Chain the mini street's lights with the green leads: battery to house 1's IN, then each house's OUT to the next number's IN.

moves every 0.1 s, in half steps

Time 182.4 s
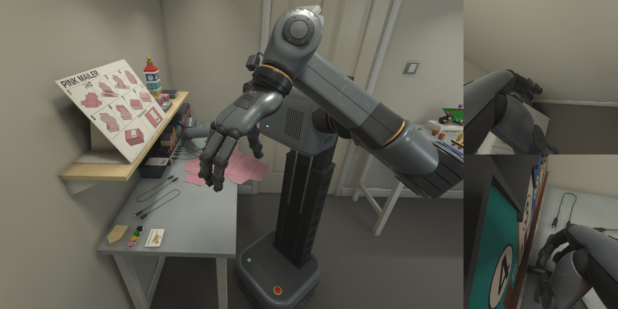C531 R418682603453588505522507597000t515536607i525560611m506545563r486543557e518630542 L503558336499600500579501561096t517513622i529394623m506393625r482393621e595564339

R500502500t500495500i500504499m500500502r500499501
Rt501496501m500499506r500499505
Rt502498501i500501498m500498507
Rt502499501i500499499m500499507r500499505
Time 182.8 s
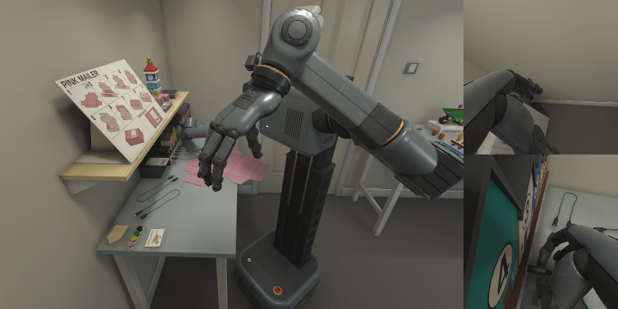C531 R418682603453588504522507597005t516532607i525563610m506544569r487542561e518630542 L502558336499600500579501561096t517513622i529394623m506393625r482393621e595564339

R500498500m500500505r500499505
R501494498i500499500m500501504r500499504 L503500499
R503490499t501499500i500501500r500499503
R511482500i500501500e516498509
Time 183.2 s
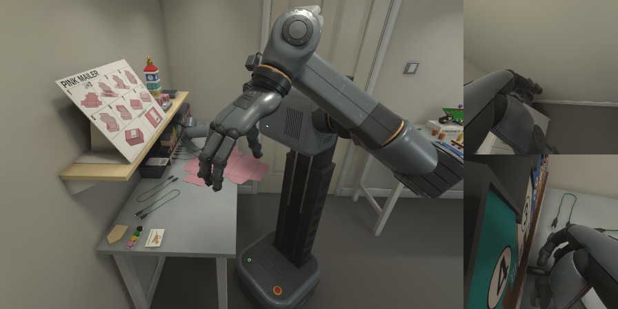C531 R418681603453588504522507597005t517531608i525562609m506544574r487541566e519630542 L502558336499600500579501561096t517513622i529394623m506393625r482393621e595564339

R518474499t500497500i500503500e526498510
R526468500t500497500i500502500e531498508
R529468498t500497500i500502500e532498506
R524476499
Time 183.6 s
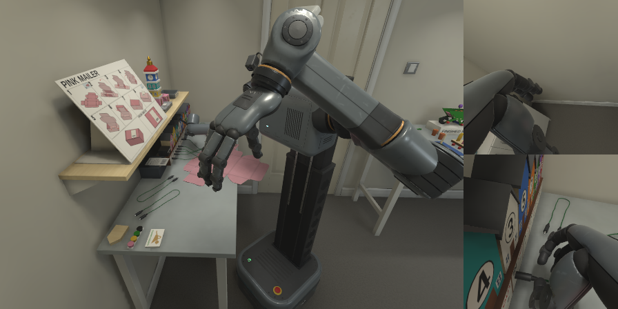C531 R423675603453588504522507597010t517528608i526565609m506544575r487540566e525630544 L502558336499600500580501561096t517513622i529394623m506393625r482393621e595564339

R517482500
hold
hold
hold
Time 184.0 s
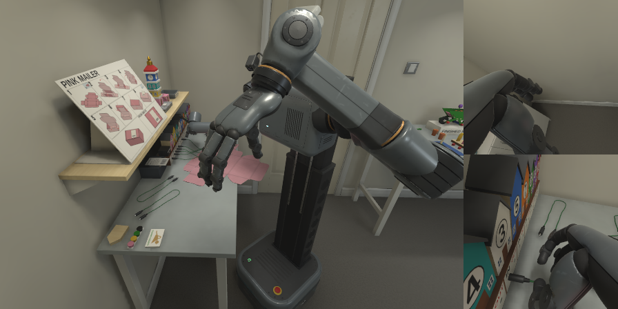C531 R425673603453588504522507597011t517527608i526565609m506544575r487540566e528630544 L502558336499600500580501561096t517513622i529394623m506393625r482393621e595564339

hold
R504500484500496500500
R507500466500492500500
R511502440500488500500
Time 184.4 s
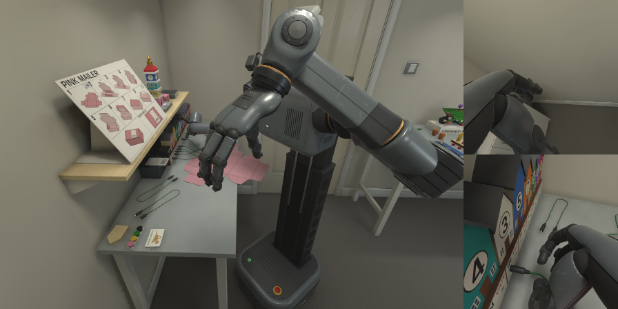C531 R426673598453588503518507598011t517527608i526565609m506544575r487540566e530630543 L502558336499600500579501561096t517513622i529394623m506393625r482393621e595564339

R513502419500484500500
R516502405500480500500e551510480
R519502400500478500500e552506482
R519502398499476502500e549504479
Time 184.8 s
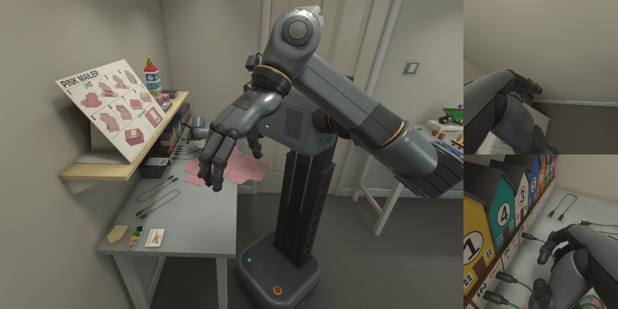C531 R429673579453588497506506600011t517527608i526565609m506544575r487540566e540633539 L502558336499600500579501561096t517513622i529394623m506393625r482393621e595564339

R517502397497476501500e546500482
R517502399500478500500e542488504
R513502397500478500500e533488509
R508504398498476499500e522490509
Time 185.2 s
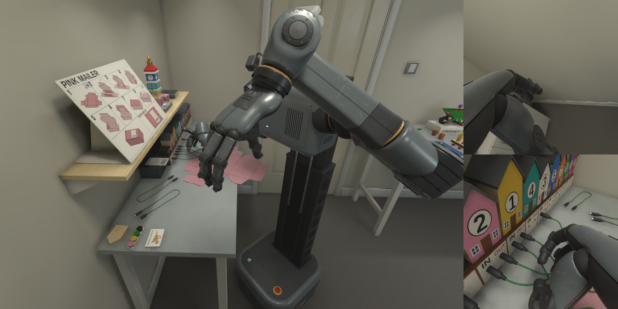C531 R433674554454588488487506599011t517527608i526565609m506544575r487540566e548631537 L502558336499600500579501561096t517513622i529394623m506393625r482393621e595564339

R502504397498476499500e511488515
R498502396500476500500e502492512
R497502395500476500500e496502499
R497504395498476499500e492510488
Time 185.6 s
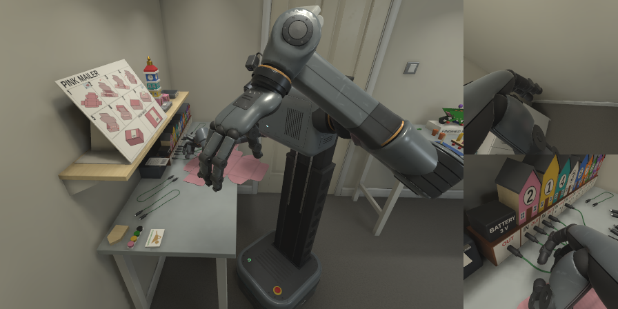C531 R433674531457588480470506595011t517527608i526565609m506544575r487540566e549630538 L502558336499600500580501561096t517513622i529394623m506393625r482393621e595564339

R497504395498478499500e488512487
R494502396499478502500
R494502396500476500500
R495502395498476499500
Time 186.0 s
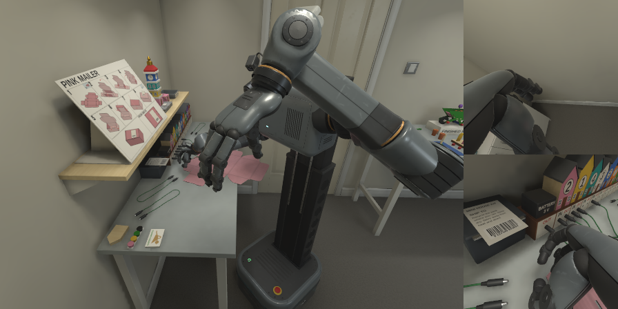C531 R432675508461588473454506589011t517527608i526565609m506544575r487540566e546633535 L502558336499600500579501561096t517513622i529394623m506393625r482393621e595564339

R495502395498476499500e473514483
R489502399500476500500e464514483
R480502399500478500500e459518473
R468502401498478499500e455522456
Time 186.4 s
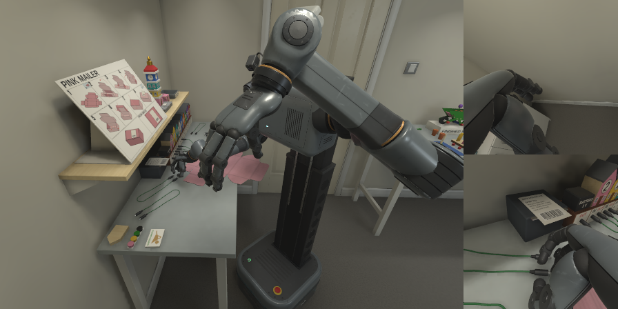C531 R429675486466588467440506580011t517527608i526565609m506544575r487540566e539637530 L502558336499600500580501561096t517513622i529394623m506393625r482393621e595564339

R459502404498478499500e447520455
R454502406500480500500e436514460
R451502407499480502500e433510463
R448500408497478501500e432506460
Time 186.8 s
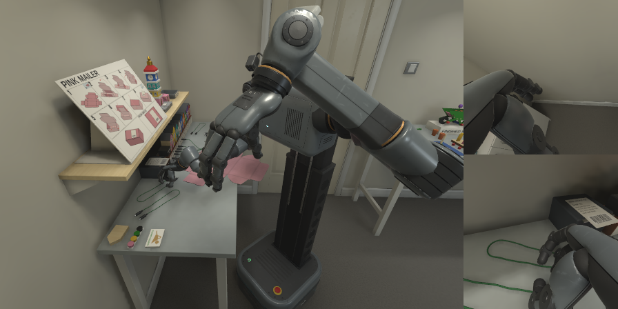C531 R418676466471588462428506569011t517527608i526565609m506544575r487540566e525640520 L502558336499600500579501561096t517513622i529394623m506393625r482393621e595564339

R450500409498478499500e432502455
R452502410500480500500e434498454
R453504412500482500500e437494453
R461508431500484500500
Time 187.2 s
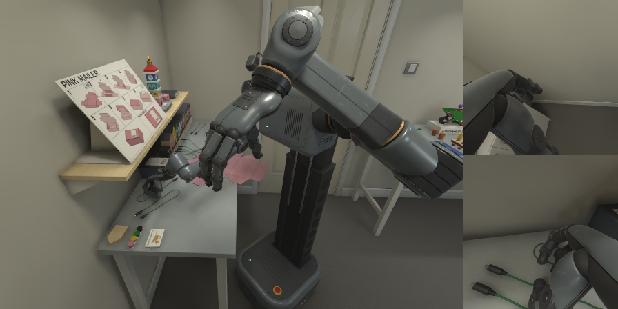C531 R408677446477588458419507558011t517527608i526565609m506544575r487540566e511640511 L502558336499600500579501561096t517513622i529394623m506393625r482393621e595564339

R471514450500488500500
R485516473
R496514490497498501500
R500510500
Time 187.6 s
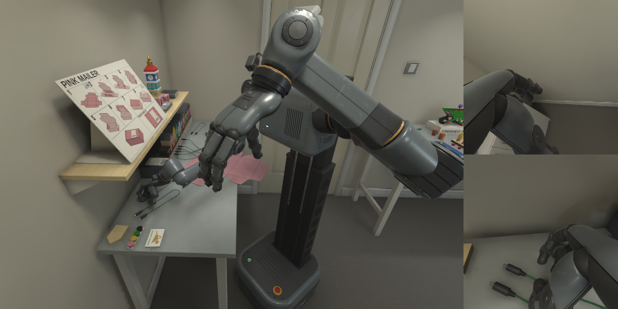C531 R405680441479588457417507555011t517527608i526565609m506544575r487540566e506639506 L502558336499600500579501561096t517513622i529394623m506393625r482393621e595564339

hold
hold
hold
R495504496
R491510490
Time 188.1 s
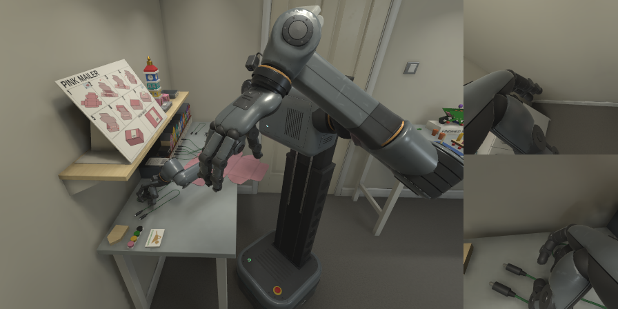C531 R404681441479587457417507555011t517527608i526565609m506544575r487540566e506639506 L502558336499600500580501561096t517513622i529394623m506393625r482393621e595564339

R483518483
R478524478
R482526480
R488524487
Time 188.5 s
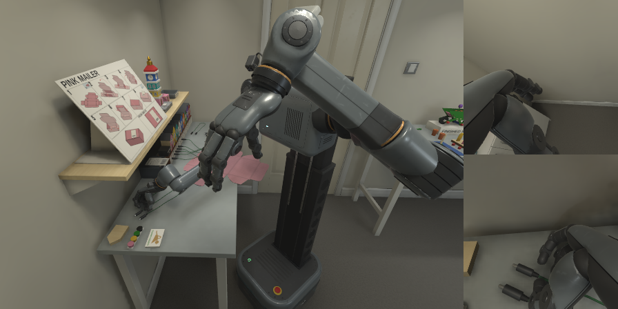C531 R401686437479588457417507555011t517527608i526565609m506544575r487540566e502638501 L502558336499600500580501561096t517513622i529394623m506393625r482393621e595564339

R494520493500502500500
R498518499
R500512500500500500500
R499510502
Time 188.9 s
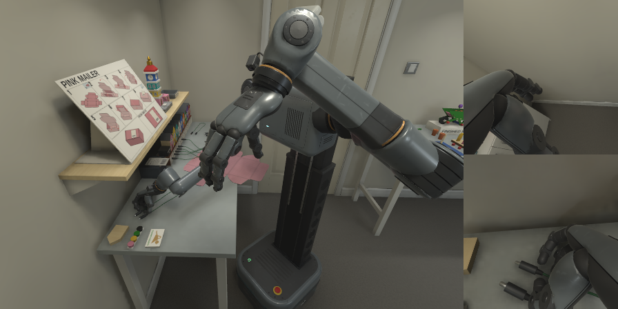C531 R400688436478587457417507555011t518528607i526565609m506544575r487540566e501637499 L503558336499600500580501561096t517513622i529394623m506393625r482393621e595564339

R499510502
Rt499499501
hold
Rt499499502
Ri500501500
R500502500t499498502r500500501
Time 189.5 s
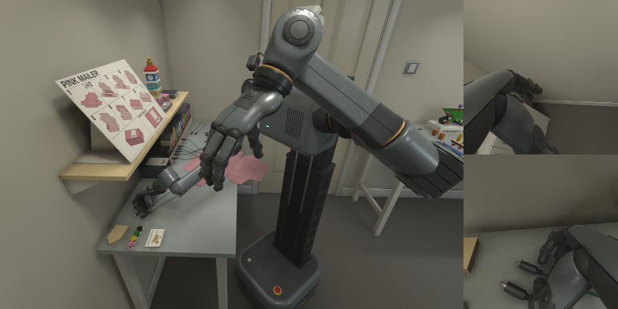C531 R400688436478587457417507555011t518528607i526565609m506544575r487540566e501637499 L503558336499600500580501561096t517513622i529394623m506393625r482393621e595564339

R500496500
R496496494t498498502
R492498488
R493504491
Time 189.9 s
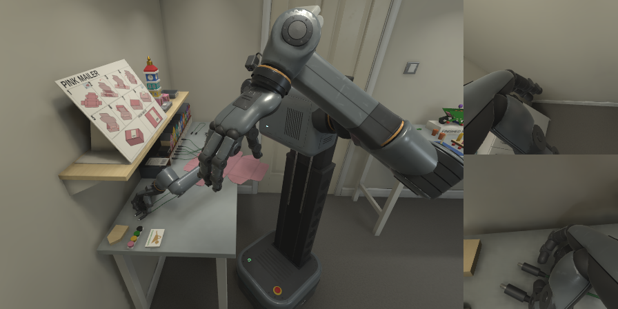C531 R399688435479588457417507555012t516526609i526566609m506544575r487540567e500637498 L502558336499600500580501561096t517513622i529394623m506393625r482393621e595564339

R497512497
R500512500
Rt500499500
Rt500504500i499495500
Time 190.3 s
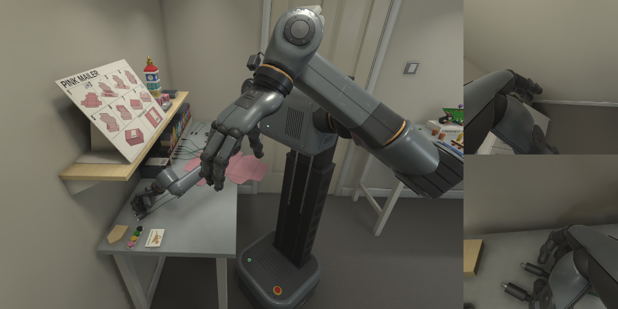C531 R399688434478587457417507555012t517527607i526566609m506544575r487540567e500637498 L503558336499600500580501561096t517513622i529394623m506393625r482393621e595564339

hold
Rt500504501i499495500
Ri499495500
Ri500495500
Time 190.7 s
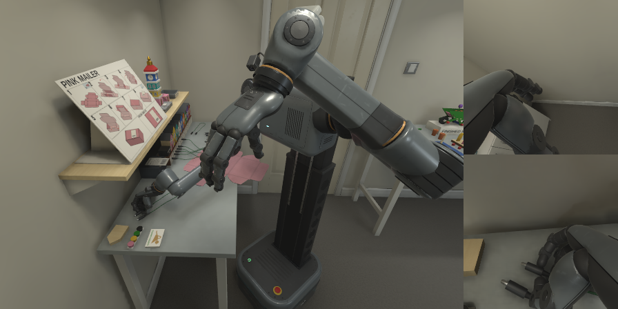C531 R399688434479587457417507555005t518530607i525560609m506544575r487540567e500637497 L503558336499600500579501561096t517513622i529394623m506393625r482393621e595564339

Rt500502500i500495500 L496500500
Rt500502501i500495500
Rt499498501i500499500
Rt500501500i500497498m500500499r500500499
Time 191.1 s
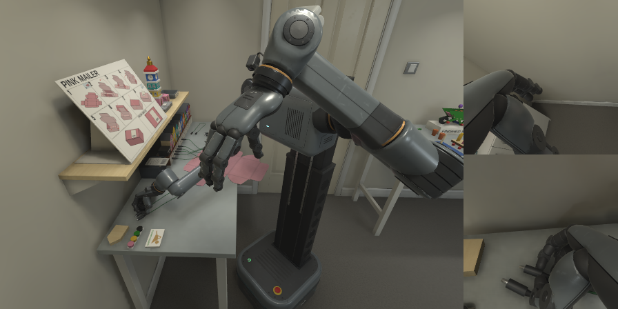C531 R399688434478587457417507555002t518531607i525556610m506544575r487540567e500637497 L503558336499600500579501561096t517513622i529394623m506393625r482393621e595564339

Rt500504499i500495497m500500497r500500497
R499506502
R499502502m500500497r500500497
R499496502m500500497r500500497
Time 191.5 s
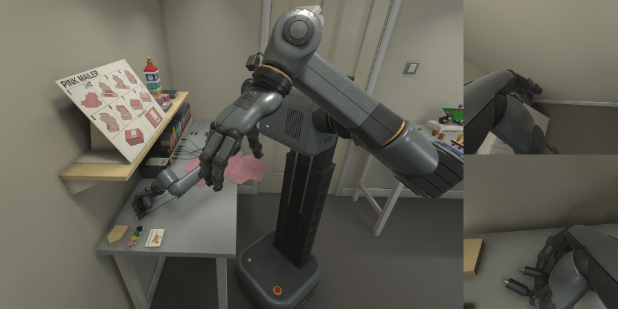C531 R399688434479588457417507555001t518532607i525554609m506544571r487540564e500637497 L502558336499600500579501561096t517513622i529394623m506393625r482393621e595564339

R499488502m500500497r500500497
R499482502m500500497r500500497
R499480502t501502500i500497499m500500497r500501498
R500486500m500500499
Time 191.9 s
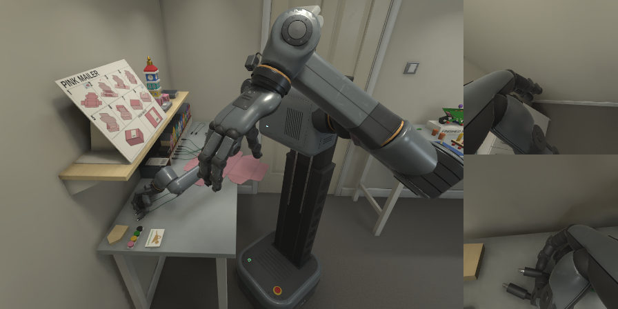C531 R399685434479588457417507555001t517532607i525554609m506544567r487541560e500637498 L502558336499600500580501561096t517513622i529394623m506393625r482393621e595564339

R500494500
Rm500500501r500500501
hold
hold
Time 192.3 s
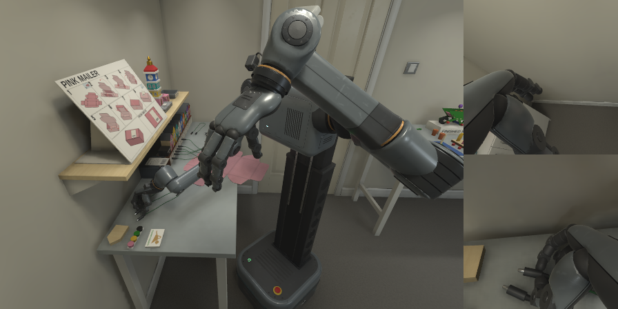C531 R399685434479588457417507555001t517531608i525554609m506544568r487541561e500637498 L502558336499600500580501561096t517513622i529394623m506393625r482393621e595564339

hold
hold
R502490501t501505498i500496498r500500499e495500507
R504480501t501506498m500500498r500501498
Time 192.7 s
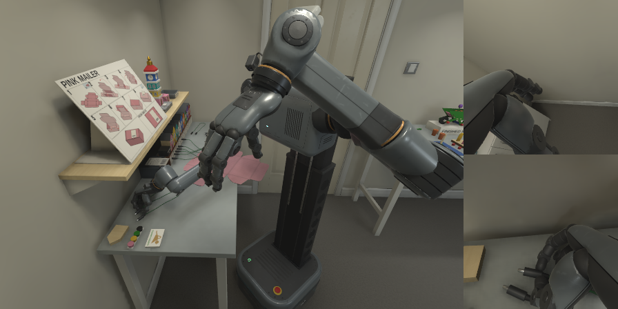C531 R399684434479588457417507555001t517532608i525554609m506544568r487541561e500637498 L502558336499600500580501561096t517513622i529394623m506393625r482393621e595564339

R513468510500502500500i500495497m500500497r500501497
R527462519501506498500i500494497
R545460533501510498500m500501498r500501498
R559464541501510498500t501506498
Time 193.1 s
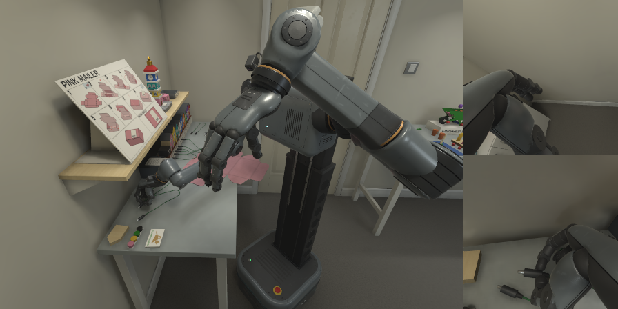C531 R404676438477588458419507559000t517532607i525554609m506545565r487542558e505639502 L502558336499600500579501561096t517513622i529394623m506393625r482393621e595564339

R568468546501512498500t502508497i500493495m500500499e556514537
R567470548501512498500t502509497i499492495m500500499r500500499e556510537
R569470549499512497500t502510496i499490494e549506543
R569468549499514497500e546502546
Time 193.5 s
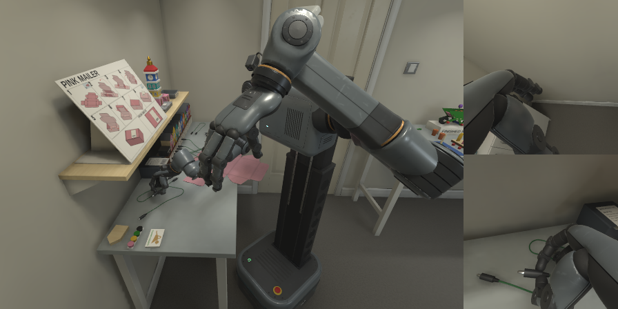C531 R419669449475588460425508565000t516533608i525554609m506545564r486543557e517641511 L502558336499600500580501561096t517513622i529394623m506393625r482393621e595564339

R569470549501514498500t503511495i499489493e543498548
R569470547501514498500e548496541
R571470550501514498500e555496535
R571470548500512496500e559494530
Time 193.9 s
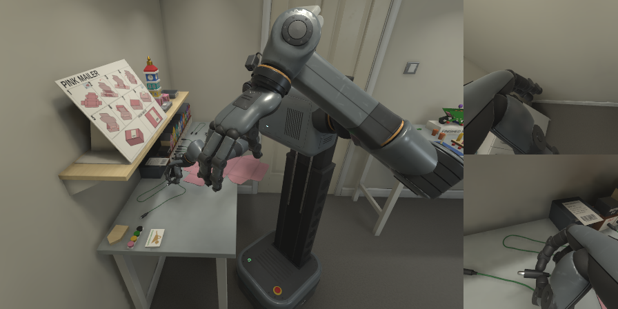C531 R434663459472588462432509573000t516533607i524553609m506545564r486543556e528641520 L502558336499600500580501561096t517513622i529394623m506393625r482393621e595564339

R568468546500512496500e559492526
R564466545501512498500e555490524
R556460537501510498500e545490518
R540454529501508498500e527494509
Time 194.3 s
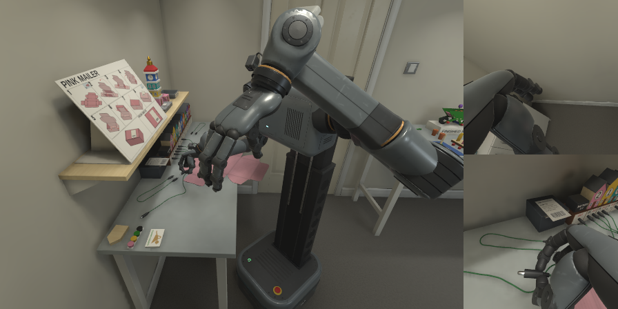C531 R447655469470589464439511578000t516533607i524553609m506545564r486543556e539639525 L502558336499600500580501561096t517513622i529394623m506393625r482393621e595564339

R524456516e509498499
R509468506e496502494
R502482501t504509496i499491494e493502495
Rt504506498i500494496
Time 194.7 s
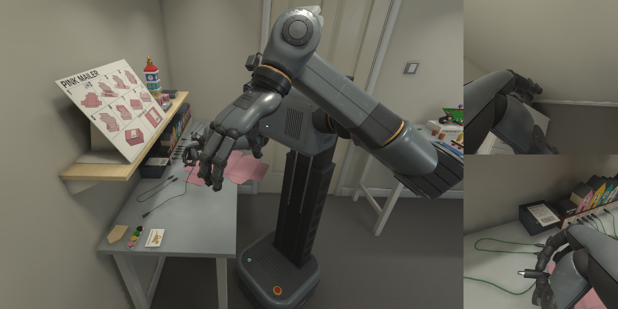C531 R451648471470589465440511579000t516533607i524553609m506545564r486543556e540638525 L502558336499600500580501561096t517513622i529394623m506393625r482393621e595564339

Rt503505498
Ri500495497
hold
hold
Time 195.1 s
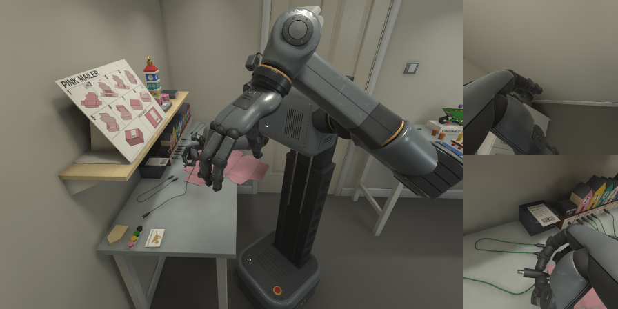C531 R451648471470589465440511579000t517533608i525554609m506545564r486543556e540639524 L502558336499600500579501561096t517513622i529394623m506393625r482393621e595564339

R499500497
R500500496 B500500498
R500500496 L497500503 B500500496
L494500504500502500500 B500500494
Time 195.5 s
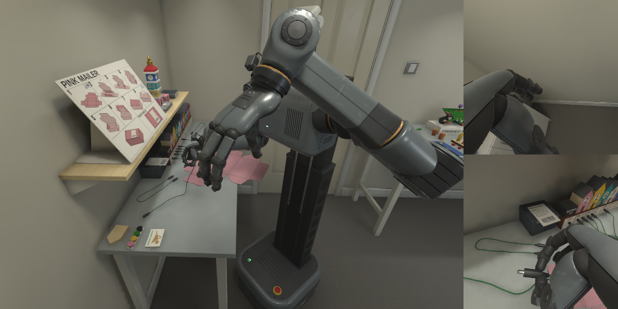C531 R451648471470589465440511580000t517533608i525554609m506545564r486543556e540639524 L502558337499600500580501560096t517513622i529394623m506393625r482393621e594564339

R500500496 L491500505 B500500492
R499500491500498500500 L490498505500502500500 B500500490
R500500489500496500500 L490498505 B500500488
R501500485500496500500 L492500505500502500500 B500500487
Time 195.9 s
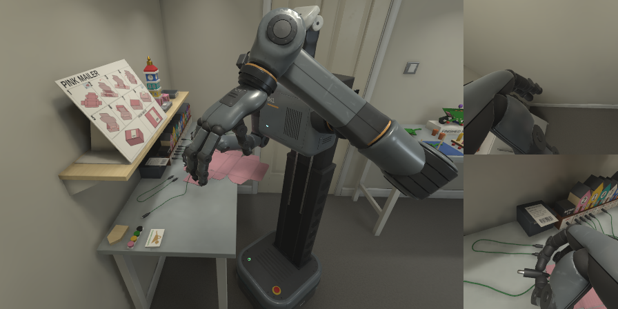C531 R451648472469589466441511580000t517533608i525554609m506545564r486543556e540639524 L496558340499600500582501557096t517513622i529394623m506393625r482393621e589564338

R501500481500496500500 L494502504 B500500486
R499500478500496500500 L497500503 B500500485
R498500476500494500500 L495500502500502500500 B500500483
R500500475500494500500 L494500504 B500500482
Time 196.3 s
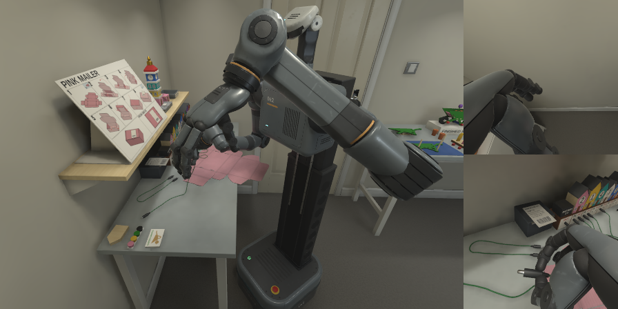C531 R451648473469589466442511581000t517533608i525554609m506545564r486543556e541640524 L489558344499600500585501552096t517513622i529394623m506393625r482393621e582564338

R499500470498492499500 L494500506 B500500480
R499500468498492499500 L494498505 B500500479
R499500466500492500500 L495498503500502500500 B500500479
R499500465500492500500e482504491 L497500503 B500500478
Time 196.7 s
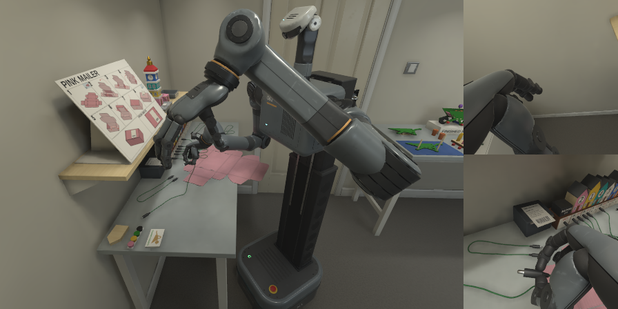C531 R451648474469589466443511581000t517533608i525554609m506545564r486543556e542641523 L481558351499600500589501546096t517513622i529394623m506393625r482393621e572564338

R499500463500492500500e480502491 B500500477
R499498461500492500500 L497500503 B500500476
R500500463500490500500 L495500503 B500500476
R500500459498490500500 B500500476
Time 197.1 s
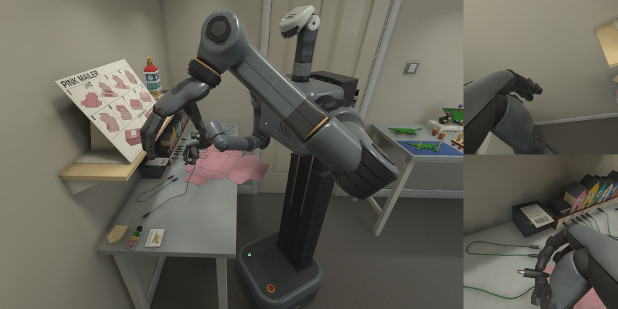C531 R451648475469589467443511582000t517533608i525554609m506545564r486543556e542641523 L473558358499600500592501540096t517513622i529394623m506393625r482393621e563564339

R499500457498490500500 L500500502 B500500475
R499498457500490500500 B500500475
R500498458500490500500 B500500475
R499500458500490500500 B500500476
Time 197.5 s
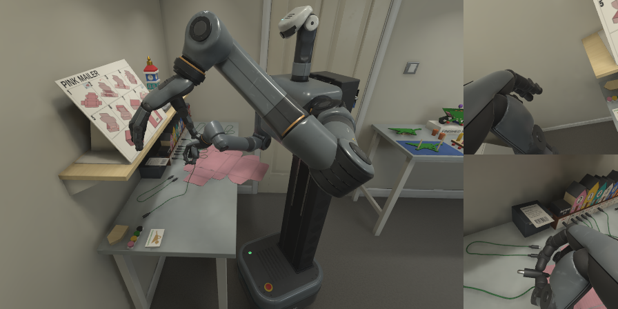C531 R451648475469589466444511582000t517533608i525554609m506545564r486543556e542642522 L464558367499600500595501533096t517513622i529394623m506393625r482393621e553564340

R498500456500490500500e481502490 B500500476
R499500458500490500500e481502490 B500500476
R498500460500490500500 B500500477
R498500460498490500500 L502500498 B500500477
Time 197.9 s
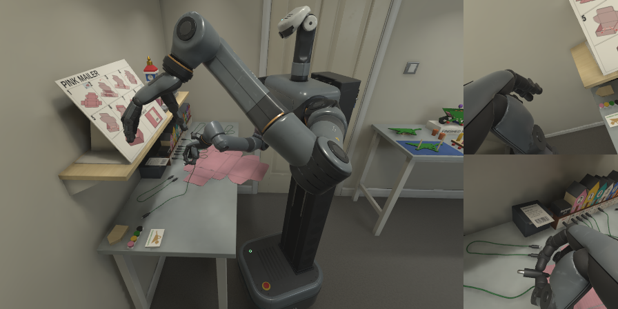C531 R451648475469589467443511582000t517533608i525554609m506545564r486543556e542643522 L457558375499600500597501526096t517513622i529394623m506393625r482393621e544564343

R499500460498490500500 B500500478
R500498460500490500500 L502500496 B500500479
R500498462500490500500 L504498496 B500500481
R499500464500492500500 L504498496 B500500482
